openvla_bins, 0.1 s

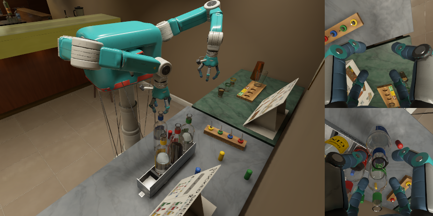R -9 1 875, -2 80 60, 80 -35 49, 54, tips 0 -34 123, 35 0 123, 0 34 123, -34 0 123. L 263 -182 1043, -2 80 60, -96 -18 20, 56, tips 0 34 123, 34 0 123, 0 -35 123, -35 0 123. Base. Camera 814, 2 -81 -59

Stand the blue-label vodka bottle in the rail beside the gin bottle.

128 135 133 128 128 128 92 128 128 128 128 128 128 128 128 128 128 128 128 128 128 128 128 128 128 112 128 128 128 128 128 128 128 128 128 128 128 128 128 128 128
